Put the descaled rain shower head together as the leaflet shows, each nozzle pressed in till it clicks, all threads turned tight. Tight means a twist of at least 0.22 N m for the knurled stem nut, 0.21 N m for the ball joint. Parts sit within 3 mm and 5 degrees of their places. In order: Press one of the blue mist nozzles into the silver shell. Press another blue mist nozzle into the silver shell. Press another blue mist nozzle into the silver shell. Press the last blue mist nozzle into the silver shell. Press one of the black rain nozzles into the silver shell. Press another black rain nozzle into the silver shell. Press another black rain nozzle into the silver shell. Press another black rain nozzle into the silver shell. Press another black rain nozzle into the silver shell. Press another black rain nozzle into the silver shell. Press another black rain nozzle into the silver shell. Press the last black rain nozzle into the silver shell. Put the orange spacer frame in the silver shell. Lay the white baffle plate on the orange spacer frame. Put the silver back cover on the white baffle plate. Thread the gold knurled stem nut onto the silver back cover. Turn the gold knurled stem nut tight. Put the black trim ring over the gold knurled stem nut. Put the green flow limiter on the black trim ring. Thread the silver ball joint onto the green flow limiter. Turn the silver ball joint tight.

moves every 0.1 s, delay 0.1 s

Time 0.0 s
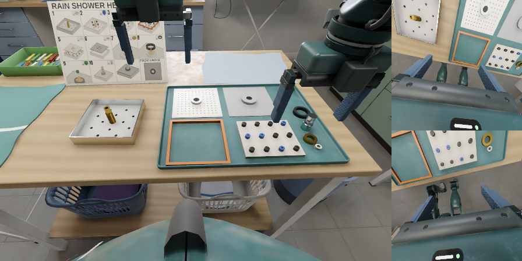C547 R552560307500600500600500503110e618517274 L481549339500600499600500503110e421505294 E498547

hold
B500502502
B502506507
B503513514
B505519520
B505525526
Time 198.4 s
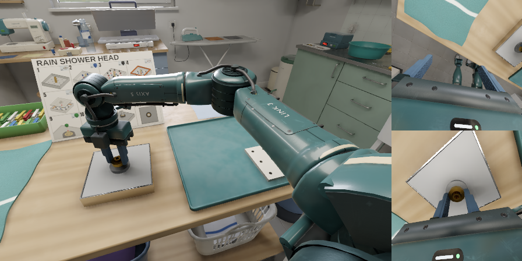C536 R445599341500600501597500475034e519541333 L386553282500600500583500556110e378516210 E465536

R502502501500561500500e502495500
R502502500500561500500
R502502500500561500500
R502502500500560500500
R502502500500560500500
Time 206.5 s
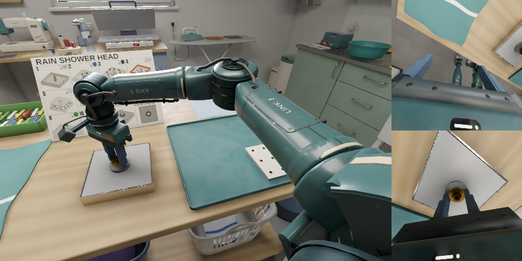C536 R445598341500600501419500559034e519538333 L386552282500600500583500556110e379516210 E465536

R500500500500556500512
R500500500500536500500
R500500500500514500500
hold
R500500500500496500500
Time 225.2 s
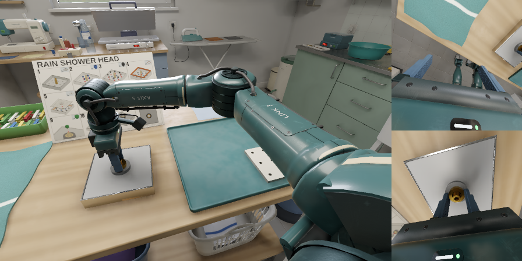C536 R445600341500600501512501401034e519541333 L386553282500600500583500556110e378516209 E465536

R500499500500559500500
R500499500500546500500
R500499500500530500500
R500499500500521500500
R500499500500519500500
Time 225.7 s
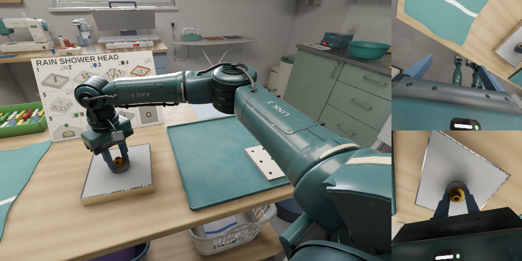C536 R445600341500600501437501423034e519540333 L386553282500600500583500556110e378516209 E465536

R500499500500518500500
R500499500500519500500
R500499500500519500500
R500499500500519500500
R500499500500519500500
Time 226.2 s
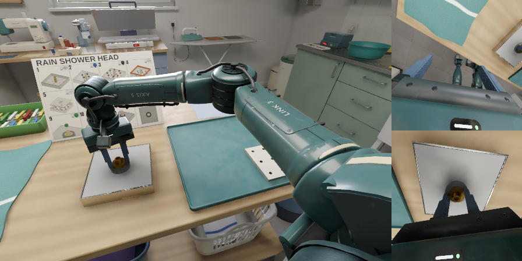C536 R445600341501600501415501448034e519540333 L386553282500600500583500556110e378516209 E465536

R500499500500519500500
R500499500500519500500
R500499500500519500500
R500499500500519500500
R500500500500500500500
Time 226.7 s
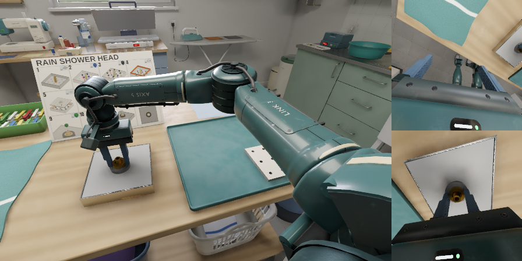C536 R445600341501600501402501479034e519540333 L386553282500600500583500556110e378516209 E465536

hold
hold
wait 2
R500500500500500500500
R500501500500504500500
R500502500500509500500
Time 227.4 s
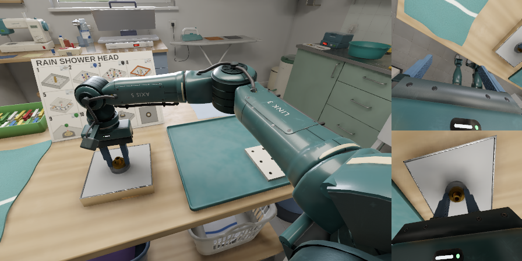C536 R445600341501600501403501477034e519540333 L386553282500600500583500556110e378516209 E465536

R500503500500512500500
R500503500500511500500
R500503500500507500500
R500503500500504500500
hold
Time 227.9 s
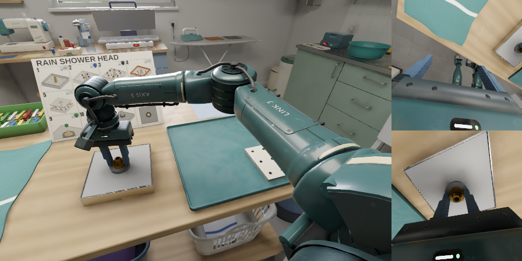C536 R445600341501600501400501491034e518540333 L386553282500600500583500556110e378516210 E465536

hold
R500500500500500500500
hold
hold
hold
R500500500500500500512
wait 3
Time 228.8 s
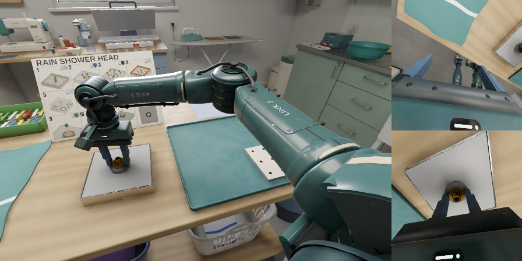C536 R445600341501600501400501492043e519540333 L386553282500600500583500556110e378516209 E465536

hold
R500494500500501500500
R500486500
R500479500
R500476500
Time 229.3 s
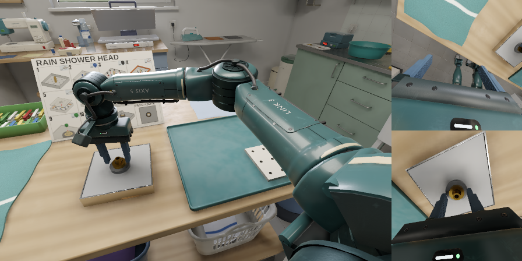C536 R445596341501600501400501492046e519538333 L386553282500600500583500556110e378516209 E465536

R500479500
R500485500
R500493500
hold
hold
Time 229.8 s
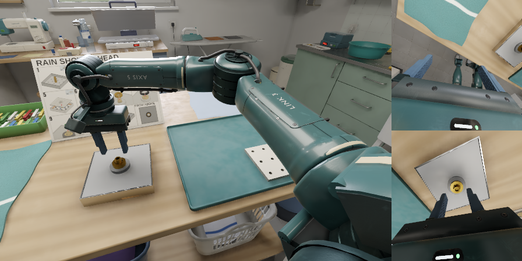C536 R445589341500600501400501492046e519534333 L386553282500600500583500556110e378516210 E465536

hold
hold
hold
R500501500
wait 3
B499499501
B497495506
B493488515
B489481524
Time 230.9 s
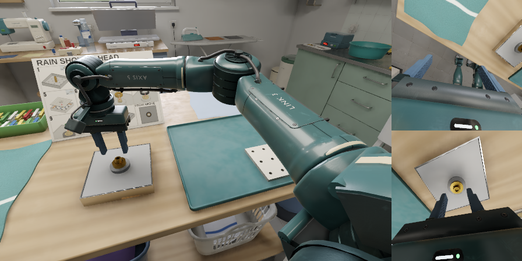C536 R446589341501600501400501492046e519534333 L386553282500600500583500556110e379516209 E465536

B485474531
B482470536
B481466541
B480464544
B480463545
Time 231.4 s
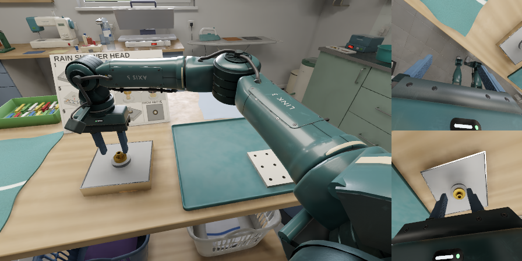C536 R445589341501600501400501493046e519534333 L386553282500600500583500556110e378516210 E465536

B480465543
B481468540
B484472534
B487477528
B491484520
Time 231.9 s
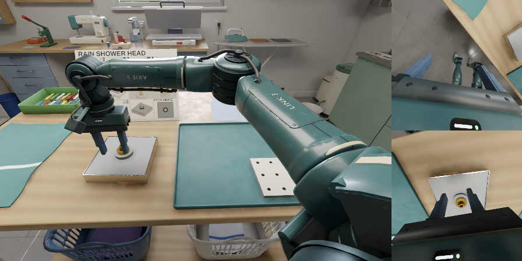C536 R445589341501600501400501492046e519534333 L386552282500600500583500556110e378516210 E465536

B494491512
hold
hold
hold
hold
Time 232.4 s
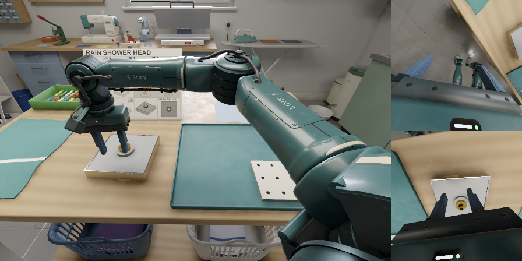C536 R445589341500600501400501492046e519534333 L386553282500600500583500556110e378516209 E465536

hold
R511500501500496500520
R523500503500491500500
R538500506500486500500
R548500507500482500500
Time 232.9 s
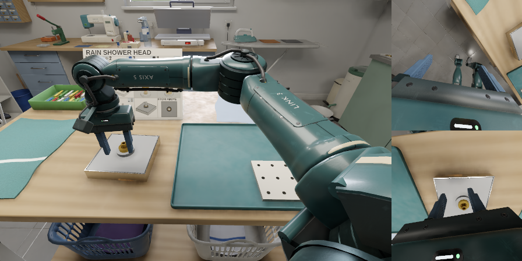C536 R450589342501600501401501487055e523534334 L386553282500600500583500556110e378516210 E465536

R555501508500480500500
R558501508500478500500
R559500508500478500500
R558500507500478499500
R559501508500478499500
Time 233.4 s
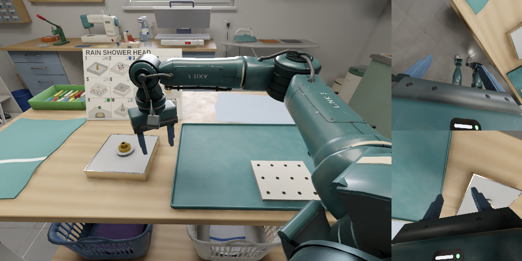C536 R478589345500600501412500453066e551536337 L386553282500600500583500556110e378516209 E465536

R559501508500478499500
R559501508500479499500
R559501508500478499500e550503478
R558501507500478500500
R558501507500478500500
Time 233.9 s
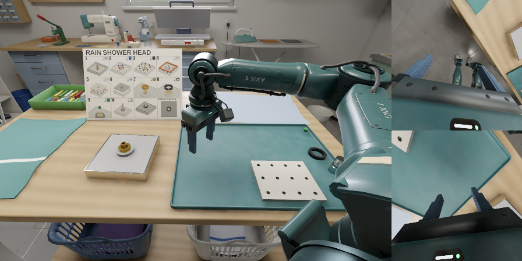C536 R508590348500600502437501422066e580538328 L386553282500600500583500556110e378516209 E465536

R560501508500478499500
R560501508500478499500
R559501507499478499500
R558501507500478499500
R559500507500478499500
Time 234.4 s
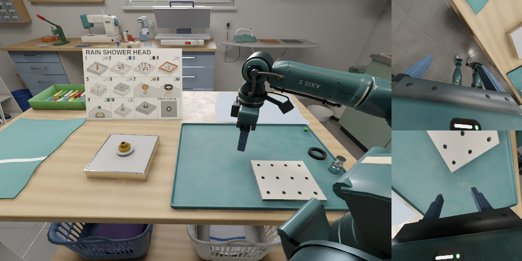C536 R539590351499600501472501404066e601543312 L386552282500600500583500556110e378516210 E465536

R559500507500478499500
R559501507500478499500
R558501507500478499500
R558500507500478499500e511508476
R559500507500478499500
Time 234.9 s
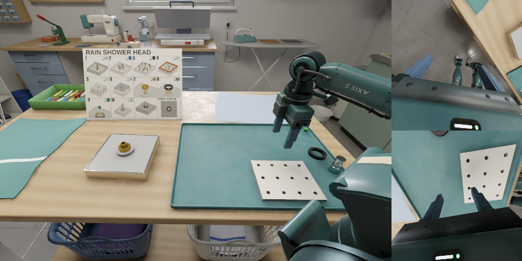C536 R569591355499600501511501401066e613546295 L386552282500600500583500556110e378516210 E465536

R557502507500478500500
R553503506500478499500
R544505506500481499500
R534508504500486499500
R522511503
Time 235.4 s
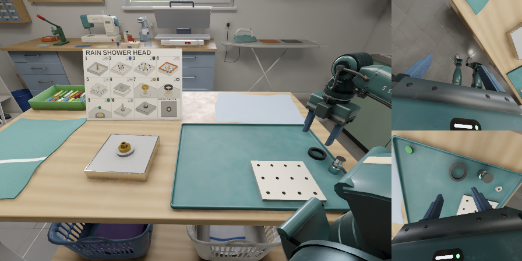C536 R597592358499600500547501412066e616548287 L386553282500600500583500556110e378516210 E465536

R511510502500497500500e500504499
R503506501
R500502500
hold
hold
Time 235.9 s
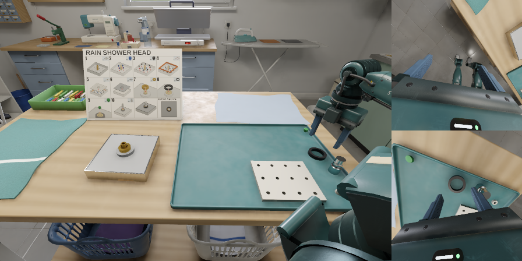C536 R603596358499600500553500415066e617549286 L386553282500600500583500556110e378516209 E465536

hold
R501510500
R501521500
R501528501
R501529501
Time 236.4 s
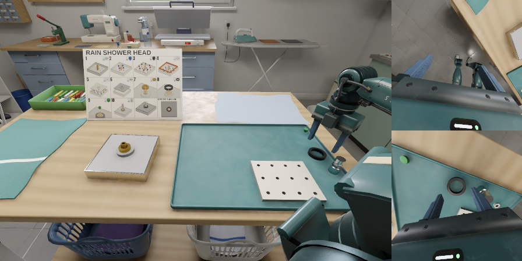C536 R603602358499600500553500415066e617549286 L386553282500600500583500556110e378516209 E465536

R501524500
R501515500
R500507500
hold
hold
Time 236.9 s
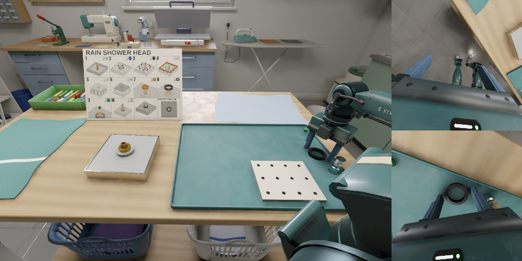C536 R603611358499600500553500415066e617549286 L386553282500600500583500556110e378516209 E465536

R500500500500500499460
R500500500500500499460
R500500500500500500460
R500500500500500500460
R500500500500501500490
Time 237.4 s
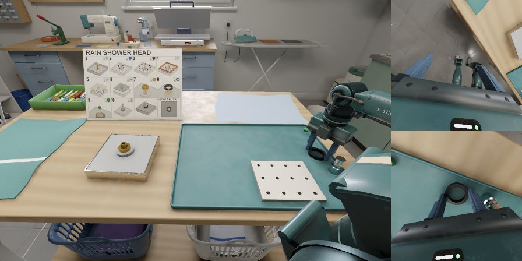C536 R603611358500600500553500415052e617549286 L386553282500600500583500556110e378516209 E465536

R500500500500500500490
R500498500500500500490
R500490500
R499479500e500504499
R496465500
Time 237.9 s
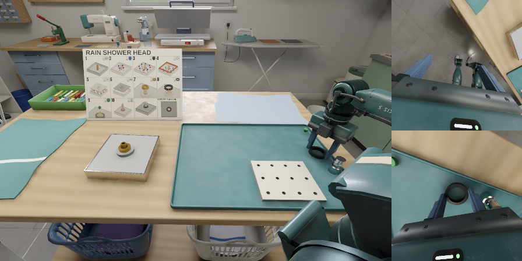C536 R603608358500600500552500415052e617548286 L386553282500600500583500556110e378516209 E465536

R490457499
R475460499500499500500
R460469499
R449482500500498500500
R445493500
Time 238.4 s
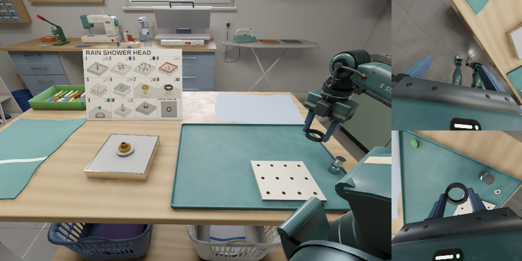C536 R591590358500600501553501415052e616548288 L386553282500600500583500556110e378516210 E465536

R444500499499498500500
R443501499500498501500
R443500499500498501500
R443500499500498501500
R443501499500498500500
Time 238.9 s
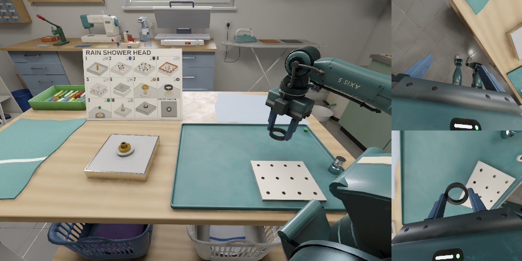C536 R562589358500600501556500417052e610545300 L386553282500600500583500556110e378516210 E465536

R443501499500498500500
R443500499500498501500
R443500499500498501500e468492530
R443500499500498500500e466490530
R443500499500498500500
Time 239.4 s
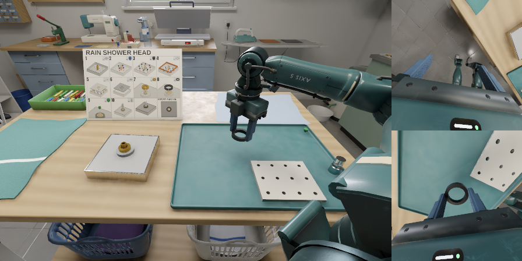C536 R533589358501600501559500419052e596542317 L386553282500600500583500556110e378516209 E465536

R443501499
R444500499500498501500
R444500499
R443500498500498500500
R443500498500498500500
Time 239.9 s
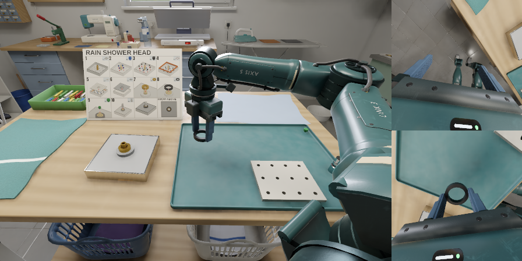C536 R503589358501600500561500421052e574539331 L386553282500600500583500556110e378516210 E465536

R443500498501498501500e450493512
R444501498501498501500
R444500499
R443501498500498500500
R444501498500498500500
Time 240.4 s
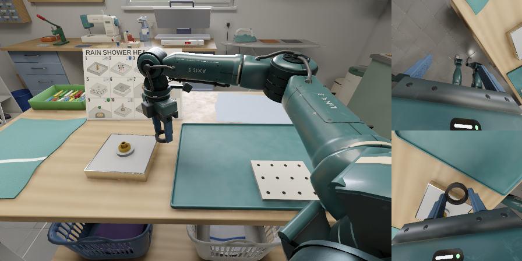C536 R474589358501600501563500423052e547536337 L386552282500600500583500556110e378516210 E465536

R446501498500498500500
R450502499500498501500
R458505499
R468507500501499501500
R480508500
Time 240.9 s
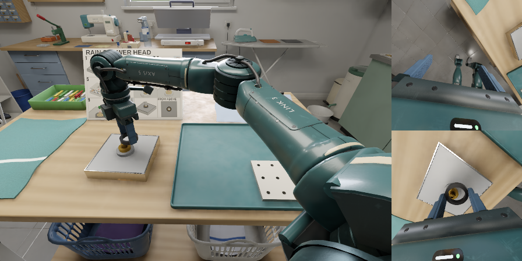C536 R448590357501600501566500425052e520537333 L386553282500600500583500556110e378516210 E465536

R490508500
R497505501500500500500
R499502501
hold
hold
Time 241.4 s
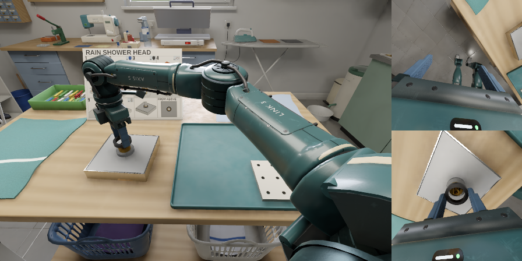C536 R444593358501600501566500425052e513539331 L386552282500600500583500556110e378516210 E465536

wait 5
R500501501
R500502502
R500504502
R500505501
R500505500
R500505499
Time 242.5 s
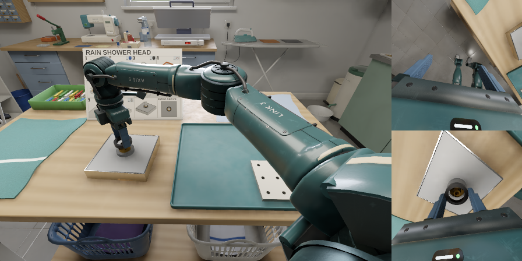C536 R444594358501600501566501425052e513540331 L386552282500600500583500556110e378516209 E465536

R500505499
R500506500
R500506500
R500505500
R500505500
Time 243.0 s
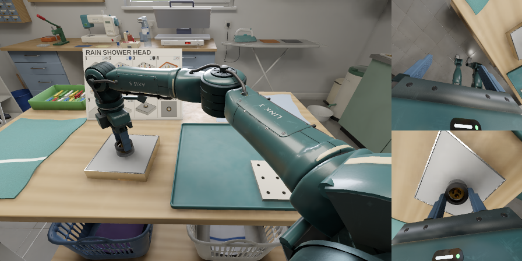C536 R444597358501600501566500425052e513541331 L386552282500600500583500556110e378516209 E465536

R500505500
R500505500
R500505500
R500504500
hold
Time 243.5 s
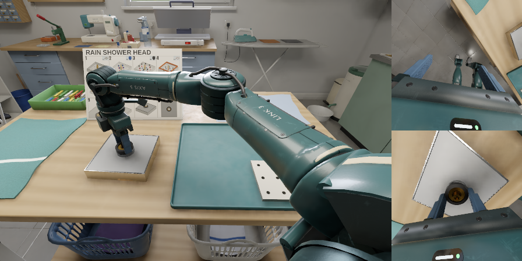C536 R444599358501600501566501425052e513542331 L386552282500600500583500556110e378516209 E465536

hold
R500502500500500500511
hold
hold
hold
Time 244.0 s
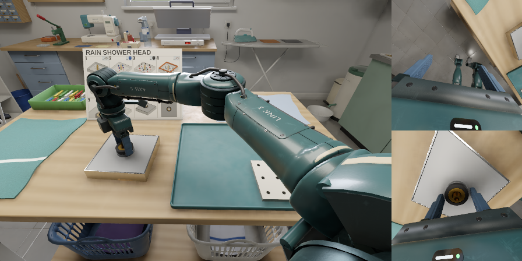C536 R444600358501600501566501425063e513543331 L386553282500600500583500556110e378516209 E465536

R500494500
R501484500
R511478503500501500463
R528480507500502500500
R544486511500503500500
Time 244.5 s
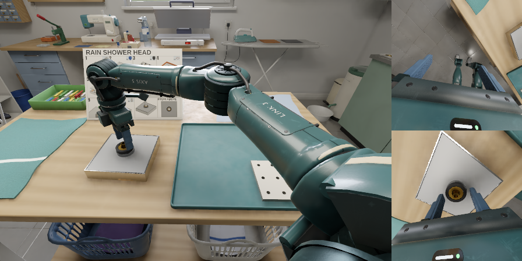C536 R447594359501600502565501424056e515540332 L386553282500600500583500556110e379516210 E465536

R552493512500503500500
R555498512500503500500
R555500512500503500500
R556500513500503500500
R556500512499503500500e549498498
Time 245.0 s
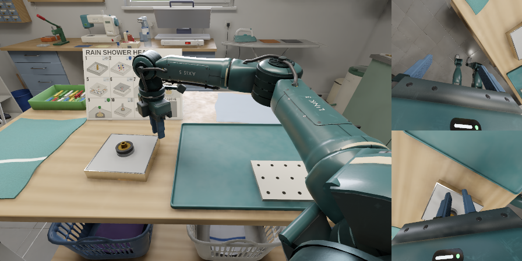C536 R474591364500600502561501421026e541538337 L386552282500600500583500556110e378516209 E465536

R557500512499504499500
R556499512500504499500
R556499513500504500500
R556499512500503500500
R557500512500503499500
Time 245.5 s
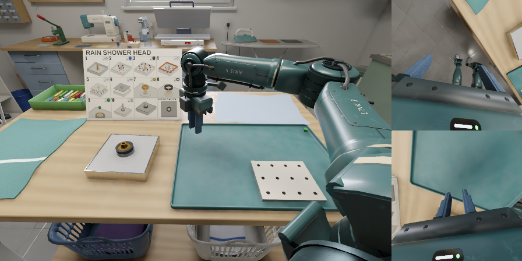C536 R504591370500600501556501417026e566539334 L386553282500600500583500556110e378516209 E465536

R557500512500503499500
R555500512500504500500
R555500512500504500500
R557500512500503500500
R557500512499503499500
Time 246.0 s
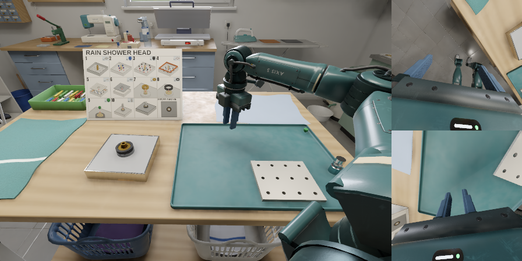C536 R533592376500600501551501414026e585541325 L386553282500600500583500556110e378516209 E465536

R556500512499504499500
R556499512500504500500
R557499512501503500500
R557500512500503500500
R555500512500504500500
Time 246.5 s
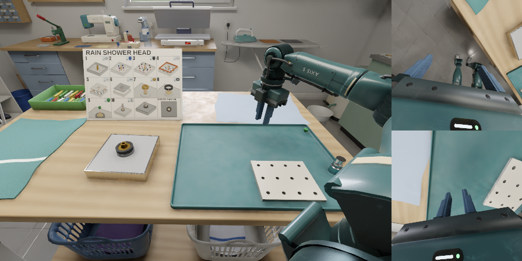C536 R562591381500600501546501411026e597543317 L386553282500600500583500556110e378516210 E465536

R555500512500504500500
R556500511500503499500
R557500511500503499500
R554504511500504500500
R550510511500504500500
